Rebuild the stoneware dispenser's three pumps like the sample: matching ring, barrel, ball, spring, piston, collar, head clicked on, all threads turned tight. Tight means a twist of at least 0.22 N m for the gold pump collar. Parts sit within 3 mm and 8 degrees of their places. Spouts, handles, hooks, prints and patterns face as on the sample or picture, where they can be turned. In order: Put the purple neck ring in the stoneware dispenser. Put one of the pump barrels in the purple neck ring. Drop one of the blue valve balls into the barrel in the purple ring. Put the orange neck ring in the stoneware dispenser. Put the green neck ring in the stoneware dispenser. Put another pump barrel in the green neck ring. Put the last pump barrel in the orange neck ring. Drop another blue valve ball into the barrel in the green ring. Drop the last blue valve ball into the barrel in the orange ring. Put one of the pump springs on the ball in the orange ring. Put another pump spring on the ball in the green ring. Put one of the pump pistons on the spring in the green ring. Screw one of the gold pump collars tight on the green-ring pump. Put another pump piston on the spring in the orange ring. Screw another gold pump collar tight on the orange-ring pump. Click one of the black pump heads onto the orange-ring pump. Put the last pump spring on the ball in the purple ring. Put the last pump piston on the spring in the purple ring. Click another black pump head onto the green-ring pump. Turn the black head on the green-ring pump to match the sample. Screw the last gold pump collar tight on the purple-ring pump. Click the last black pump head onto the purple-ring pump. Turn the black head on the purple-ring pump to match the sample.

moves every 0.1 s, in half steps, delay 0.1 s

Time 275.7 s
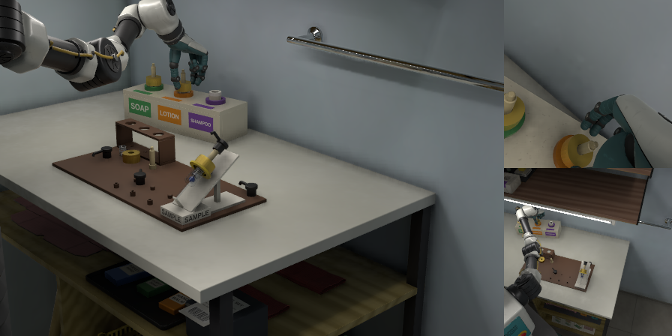C521 R454634771500600500566501575046t515515625i524576626m506576626r490541566l478539559e412600678

R491494504t503505500
R484496512502498499500t503505499
R483496517t503506499
R486494515t503507499
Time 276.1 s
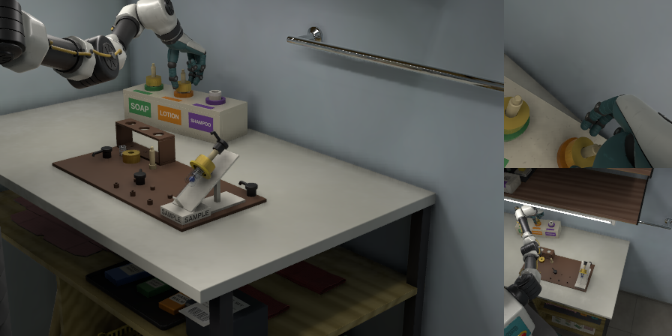C521 R452634773500600500565500576046t516515624i524576626m506576626r490541566l478539559e411599679

R482494496
R475494473t500507500
R486498461t499503500
R507494465t497498501
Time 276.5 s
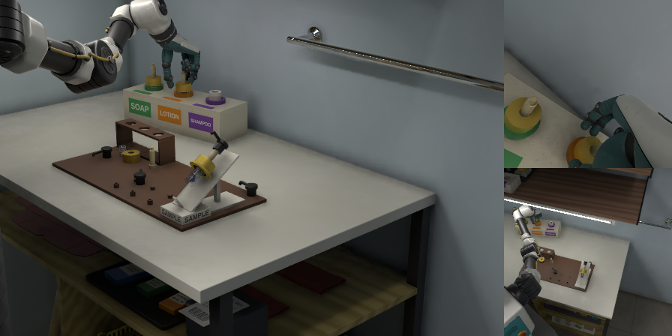C521 R449634772500600500565500576040t518521624i524576626m506577626r490541566l478539559e410601678

R522496469498498501500t497496500
R527496470m500495499
R522498466t499498500
R515498464i499495499
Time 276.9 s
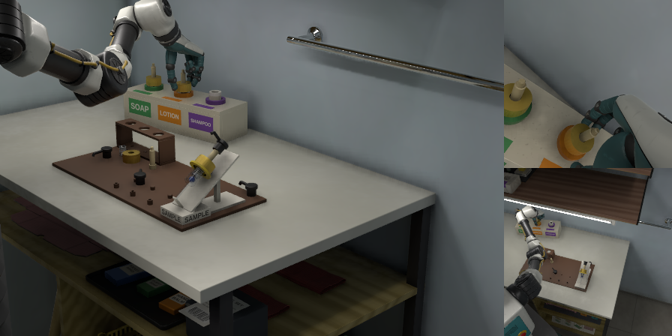C521 R452634767500600500564500577045t515518624i525581626m506576625r490541566l478539559e416607673

R503498463500500500500i498493499m500501500
R494496465i498492499m500501500
R503496483i499491499
R522496509
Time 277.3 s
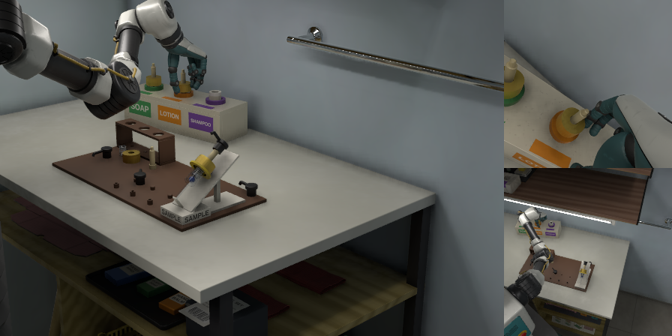C521 R454634761500600500564500576046t515517624i523580625m506576625r490541566l478539559e422611666

R532496533i500494499
R533496545500498500500i501501500
R527496547i501503501
R515496537i501504501
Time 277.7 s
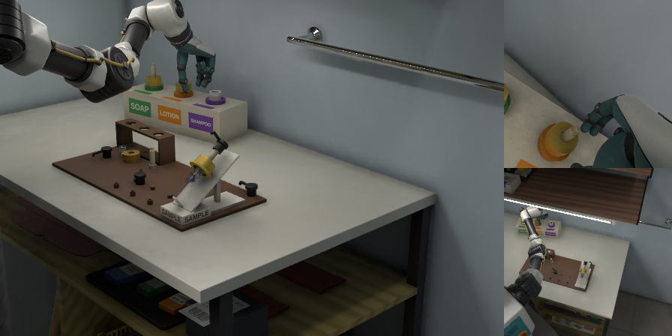C521 R459634766499600500564501577042t515517624i523572624m506576625r490541566l478539559e419604672

R498496524
R484494505
R473494490502498499500
R464496489
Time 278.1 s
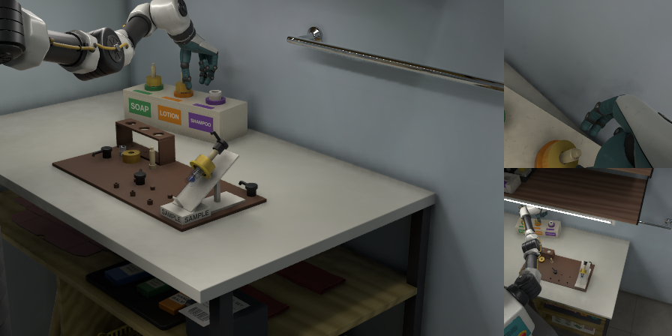C521 R460634772500600500564500577044t512516624i524576625m506576625r490541566l478539559e413595679

R460496497t505499500
R462496509
R468496514t507501500
R479496515500500500500t507503500
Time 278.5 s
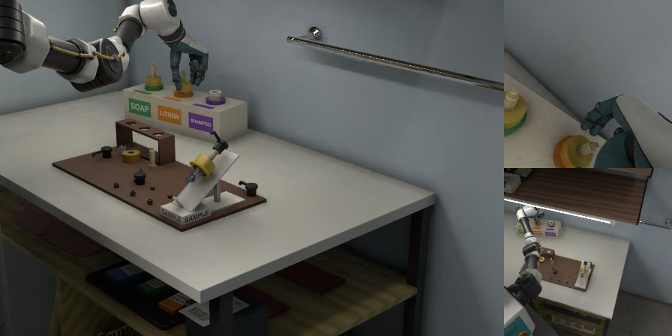C521 R453635772500600500563500578047t512514624i524576625m506576625r490541566l478539559e412601677

R485496513t506505500
R482494493t503505500
R476494471t501504500
R487496460500498500500t498501500
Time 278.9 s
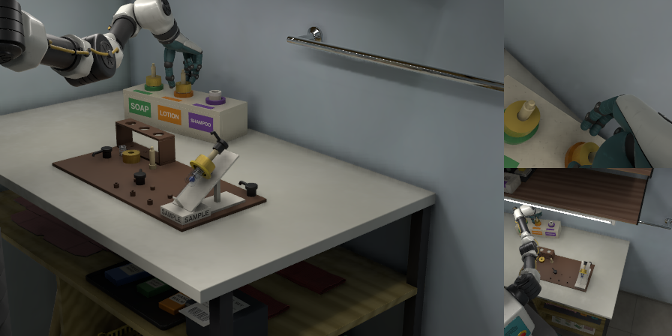C521 R449635774500600500563500578043t519518624i524576625m506576625r490541566l478539559e409598679

R509494466t497499500
R525496469t496499500
R527498470t498499500m499495499
R522498466t499499500m499495499
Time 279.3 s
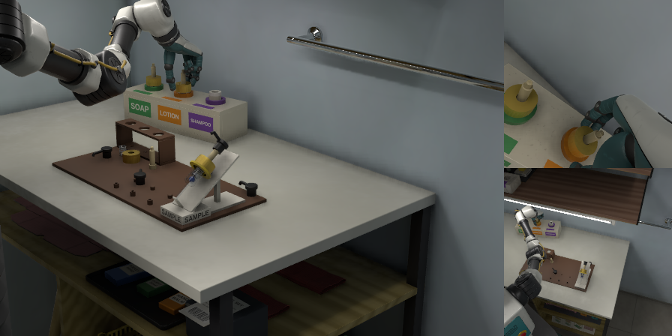C521 R451634768500600500562500579046t516518624i525580626m507579626r490541566l478539559e415606673

R515496464500498500500i498495500m500498500
R504496462i498493499
R497496465i498491499m500501500
R505498486i499490499m500501500
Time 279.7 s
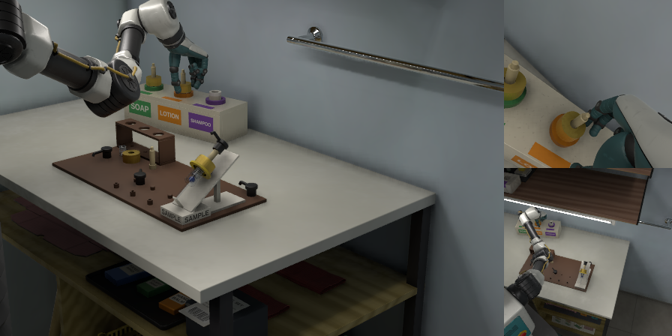C521 R454635762500600500561499579045t515517624i523581626m506575625r490541566l478539559e422610667

R522496513i500492499
R532496536i500494499
R532496546i501501500
R524498547i501504501
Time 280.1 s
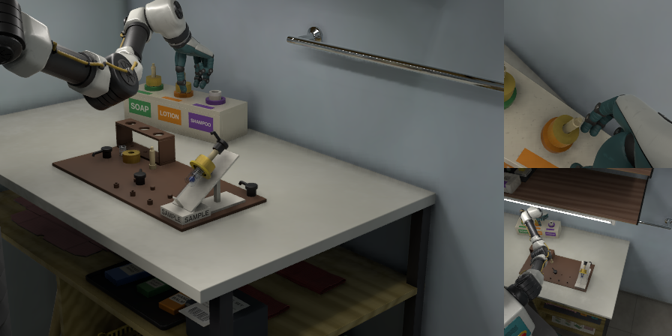C521 R458635764500600500561500579042t515517624i523572624m506576625r490541566l478539559e421607669

R512496536
R497494522502498499500
R482494503i500501500
R474494489
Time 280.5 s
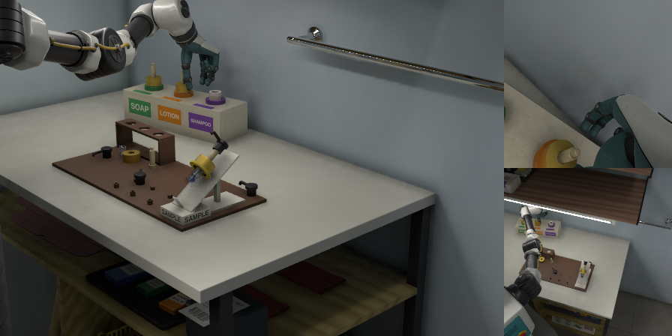C521 R460635773500600500561500580045t513516624i524576625m506576625r490541566l478539559e414595679

R465496486500500500500t503501500
R461496494t504499500
R466496501t506499500
R483496500500500500500
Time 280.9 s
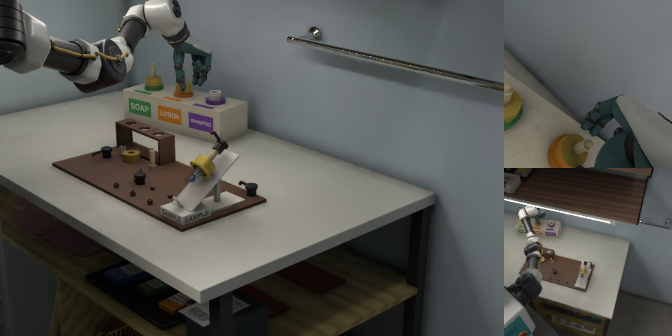C521 R456635771500600500560500580044t511517624i524576625m506576625r490541566l478539559e414601676

R493496498t507502501
Rt505503500
Rt504504500
R496496501
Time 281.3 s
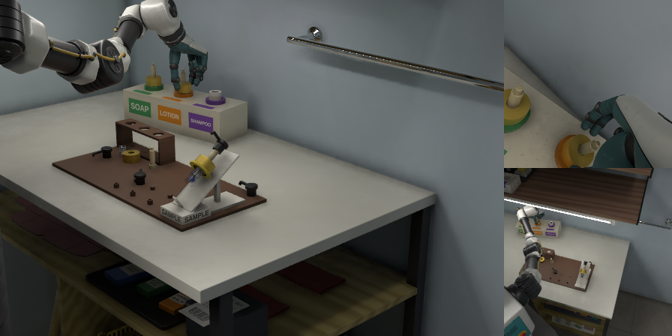C521 R454635772500600500560500580046t517515625i524576625m506576625r490541566l478539559e413601677

R487496510t502505500
R483496507t501505500
R486496491
R495496479502488499500t502507500
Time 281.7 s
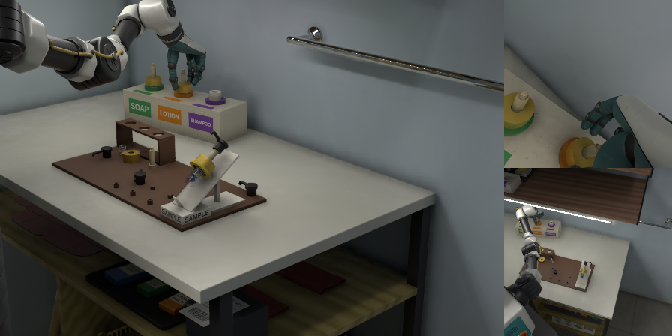C521 R452635773500600500560500580046t516515625i524576625m506576625r490541566l478539559e411600678

R500496480500464500500t500505500
R500494490500438500500t498500500
R499494496500422500500t498497500
R498494497501416502500t498497500
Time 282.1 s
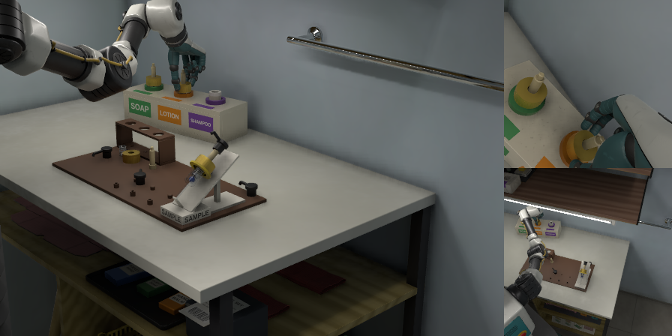C521 R452635770500600500542500591040t517521625i524576625m506576625r490541566l478539559e418604673

R498494497501422502500
R498494497501440502500
R496494495500468500500
hold
